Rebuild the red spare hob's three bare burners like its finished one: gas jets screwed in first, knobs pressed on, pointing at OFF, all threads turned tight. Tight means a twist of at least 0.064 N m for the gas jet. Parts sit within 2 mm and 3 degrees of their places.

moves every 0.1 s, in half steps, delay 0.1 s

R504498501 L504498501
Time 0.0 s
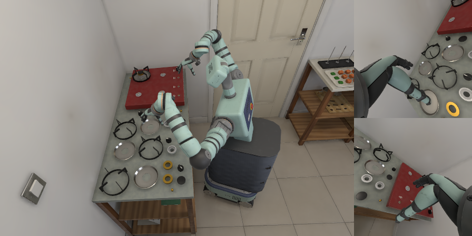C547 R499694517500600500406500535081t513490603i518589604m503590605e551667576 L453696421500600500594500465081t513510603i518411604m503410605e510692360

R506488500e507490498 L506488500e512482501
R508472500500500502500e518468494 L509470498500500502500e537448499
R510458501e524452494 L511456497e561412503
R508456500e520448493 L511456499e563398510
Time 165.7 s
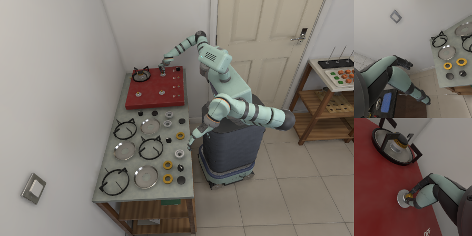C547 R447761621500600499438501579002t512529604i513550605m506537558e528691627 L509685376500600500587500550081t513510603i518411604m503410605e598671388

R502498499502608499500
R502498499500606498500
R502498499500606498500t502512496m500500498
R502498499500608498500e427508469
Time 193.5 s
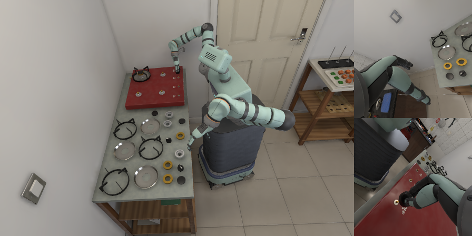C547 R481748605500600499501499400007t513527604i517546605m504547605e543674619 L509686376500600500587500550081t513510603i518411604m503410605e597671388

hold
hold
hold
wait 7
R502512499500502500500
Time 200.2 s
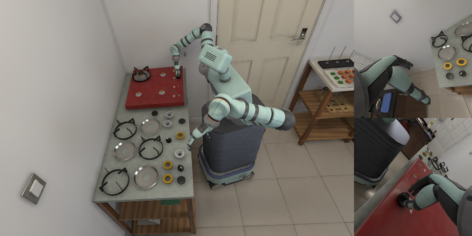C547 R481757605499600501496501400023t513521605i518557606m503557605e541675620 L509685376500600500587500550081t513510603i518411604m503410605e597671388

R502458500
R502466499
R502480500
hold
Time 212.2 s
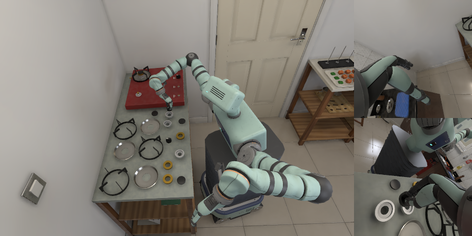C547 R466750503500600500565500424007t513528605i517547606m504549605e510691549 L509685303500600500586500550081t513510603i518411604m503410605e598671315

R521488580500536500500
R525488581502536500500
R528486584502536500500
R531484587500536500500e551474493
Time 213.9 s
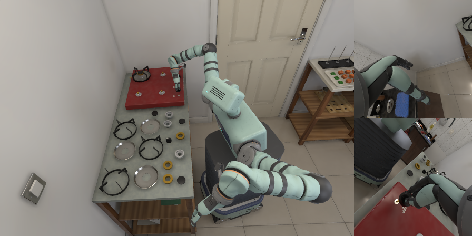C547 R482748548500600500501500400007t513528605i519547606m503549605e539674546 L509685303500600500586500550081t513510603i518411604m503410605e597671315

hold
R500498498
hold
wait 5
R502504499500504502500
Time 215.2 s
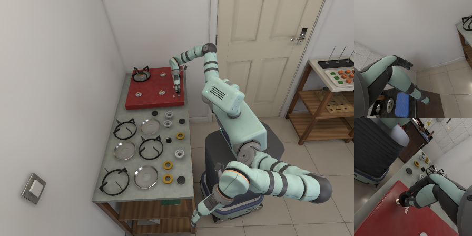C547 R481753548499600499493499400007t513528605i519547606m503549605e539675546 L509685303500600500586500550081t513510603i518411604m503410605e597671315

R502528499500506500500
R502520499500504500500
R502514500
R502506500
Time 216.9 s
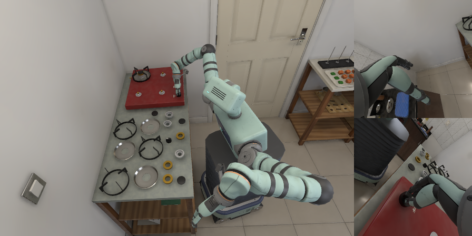C547 R482760547499600499490499401007t512528604i519546606m503549605e536677548 L509686302500600500586500550081t513510603i518411604m503410605e597671315

R502494500
R502492500
R502492500e507504504
Rt501517494i498487495m501495498
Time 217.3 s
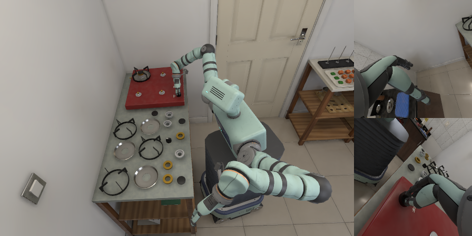C547 R482760548499600498490498401007t513528604i519547606m503549605e536677548 L509685303500600500586500550081t513510603i518411604m503410605e597671315

R502492499
hold
hold
hold
R502496499
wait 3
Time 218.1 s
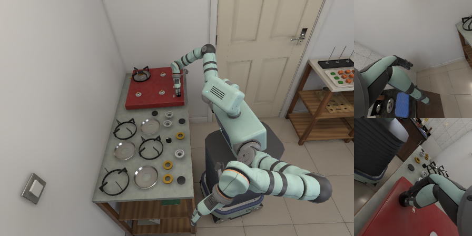C547 R482760548499600498490498401007t512528605i519547606m503549605e537677548 L509685303500600500586500550081t513510603i518411604m503410605e597671315

R502496499
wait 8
Rt501510497i498493497m500497498
R502492499t500501500i500499500m500499500
Rt500499500i500501500m500501500
R502492500t500499500i501501500m500502500
R502494500t500499500i500502500m500503500
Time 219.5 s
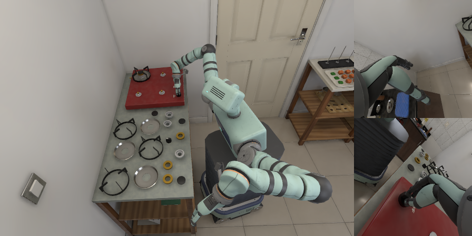C547 R482759548499600498490498401011t512526605i519548606m503550605e537677548 L509685303500600500586500550081t513510603i518411604m503410605e597671315

Rt500498500i500503500m500503500
Rt500494499i500510499m500506500
Ri499508499
Rt500498500
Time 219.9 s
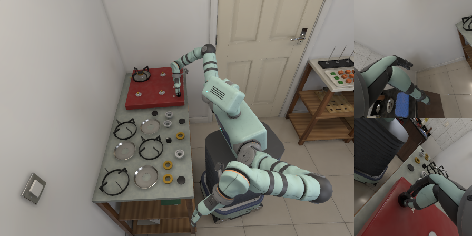C547 R482759548499600498490498401020t512522605i519554606m503555605e537677548 L509685303500600500586500550081t513510603i518411604m503410605e597671315

hold
hold
hold
R502492500
R502478500
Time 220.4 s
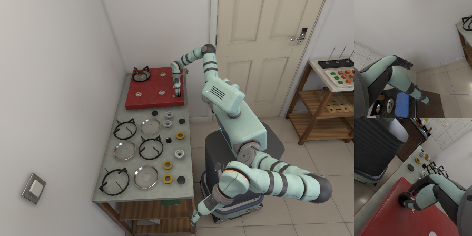C547 R482759548499600498490498401023t512521605i518558605m503557605e537677548 L509685303500600500586500550081t513510603i518411604m503410605e597671315

R498468493t501499500i499501500m500502500
R487464478
R473470460500502500500i500501500
R458486438500504500500t500499500
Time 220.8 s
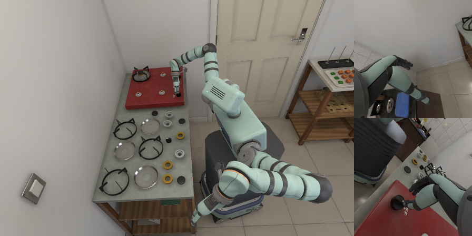C547 R479753544499600498490498401025t513521605i517558605m503559605e539675547 L509685303500600500586500550081t513510603i518411604m503410605e597671315

R450502423
R448508412
R452510407
R459510405500498502500
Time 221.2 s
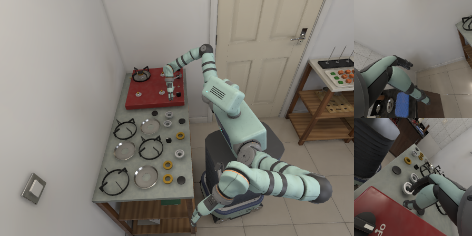C547 R468754527500600499488499401026t513520605i518559605m503559605e534676548 L509685303500600500586500550081t513510603i518411604m503410605e597671315

R463510402500496502500e456530511
R468510399500496502500
R473510396500496502500
R479510396500496500500
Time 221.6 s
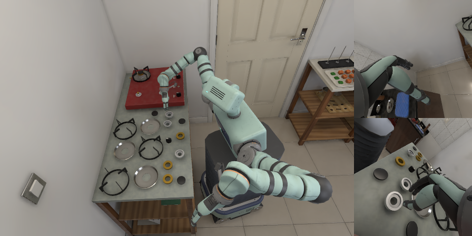C547 R460756505500600500491500400026t513520605i518559605m503559605e524682549 L509685303500600500586500550081t513510603i518411604m503410605e597671315

R486510395500494500500
R491508392498494501500
R499508392498496501500
R507510392
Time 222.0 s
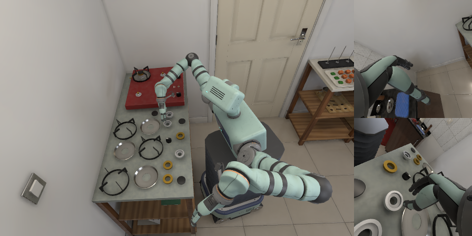C547 R457759481500600500495500400026t513520605i518559605m503559605e511691550 L509685303500600500586500550081t513510603i518411604m503410605e597671315

R514512396
R519512404e435542473
R520512416e440536470
R519516433500500500500
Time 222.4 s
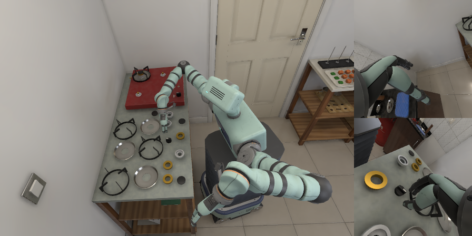C547 R460762459500600500495500400026t513520605i518559605m503559605e496702545 L509686303500600500586500550081t513510603i518411604m503410605e597671315

R513518456
R507520481
R505516497
R504508501
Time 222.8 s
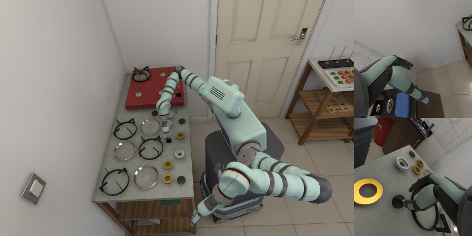C547 R462767451500600500495500400026t513520605i518559605m503559605e488708541 L509686303500600500586500550081t513510603i518411604m503410605e598671315

hold
hold
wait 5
R501496502
hold
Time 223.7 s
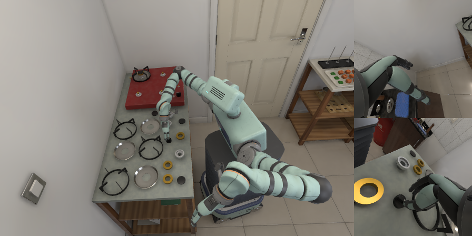C547 R463768451500600500495500400026t513520605i518559605m503559605e488708541 L509685303500600500586500550081t513510603i518411604m503410605e598671315

hold
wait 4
R501508502
R501520502
R500526502
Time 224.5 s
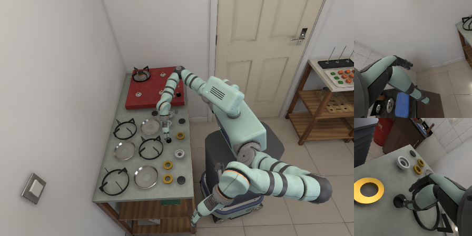C547 R462768452500600500495500400026t513520605i518559605m503559605e488708541 L509685303500600500586500550081t513510603i518411604m503410605e598671315

R500528502501498502500t500504500i500497500m500497500
R502522500t500506500i500495500m500495500
R502514500500500500500i500495500m500495500
R502506500t500505500i500495500m500495500
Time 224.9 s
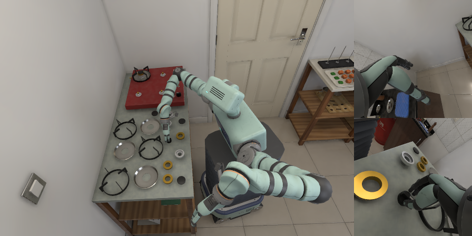C547 R462775452499600500496500400021t513523605i518556605m503557605e487712540 L509685303500600500586500550081t513510603i518411604m503410605e598671315

Rt500505500i500495500m500495500
Rt500505500i500495500m500495500
R502498500t500506500i500494500m500494500
Rt500503499i500497499m500499499
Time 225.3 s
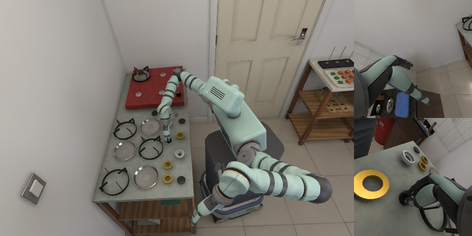C547 R462776452500600500496500400010t513528605i518551606m503551606e487712540 L509685303500600500586500550081t513510603i518411604m503410605e598671315

Rt501510496i499494497m501498498
Rt501516493i499491496m501496497
Rt501517493i499490496m500495498
hold
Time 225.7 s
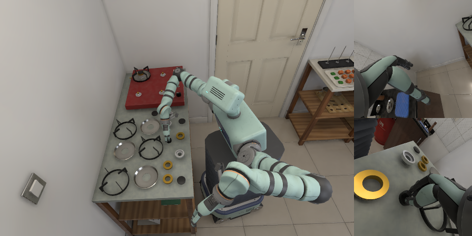C547 R462776452500600500496500400008t513530604i518550605m504550605e487712540 L509686303500600500586500550081t513510603i518411604m503410605e598671315

hold
R502484500
R501470502
R500454506
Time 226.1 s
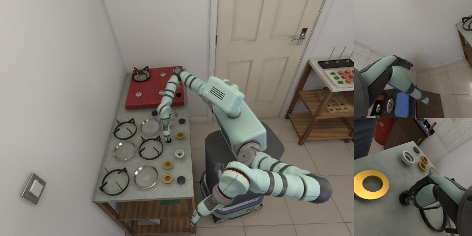C547 R462775452500600500496500400007t513530604i518550605m503550605e487712540 L509686303500600500586500550081t513510603i518411604m503410605e598671315

R499440512
R492432533500502500500
R484434556
R476450576
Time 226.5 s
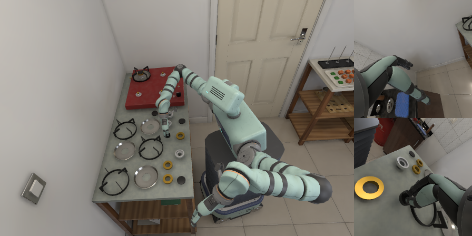C547 R461763455500600500495500400007t513530604i517550605m503550605e492705543 L509686303500600500586500550081t513510603i518411604m503410605e598671315

R472468592
R476480601500502500500
R483486605
R491488605500502500500
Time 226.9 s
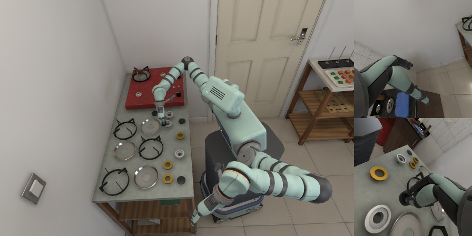C547 R455755475500600500494500400007t513530604i517550605m503550605e505695548 L509685303500600500586500550081t513510603i518411604m503410605e598671315

R502488606502504500500
R510488606502506500500
R516488605502506500500
R525488604502506499500e548474500
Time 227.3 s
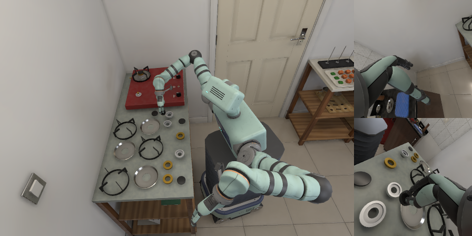C547 R454752498499600499491499400007t513530604i517550605m503550605e517685549 L509685303500600500586500550081t513510603i518411604m503410605e598671315

R532488601
R540488599500502498500
R548490595
R555488591
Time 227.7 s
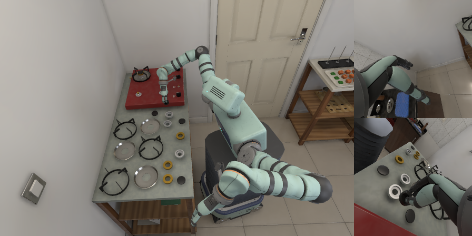C547 R461750521499600499487499401007t513530604i517550605m503550605e528679549 L509685303500600500586500550081t513510603i518411604m503410605e598671315

R560488588
R557488591502498499500e530492495
R550488594502494499500
R541488597502492499500
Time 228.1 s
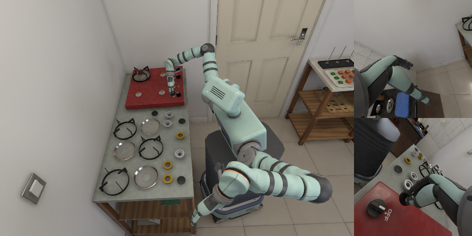C547 R472747541499600499487499401007t513530604i517550605m503550605e537675547 L509685303500600500586500550081t513510603i518411604m503410605e597671315

R532490599502490499500
R524492597501488496500
R520494590501488496500t502515495i500489496m501494497
R516500574502490499500
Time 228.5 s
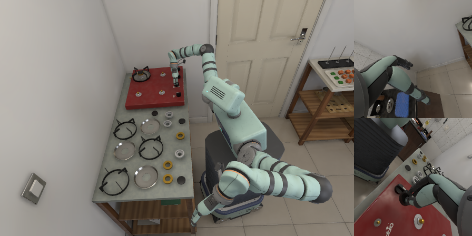C547 R479745563499600499494499400007t513530604i517550605m503550605e533677548 L509685303500600500586500550081t513510603i518411604m503410605e597671315

R512506557502494499500
R508514531502496499500
R504518509
R502512500
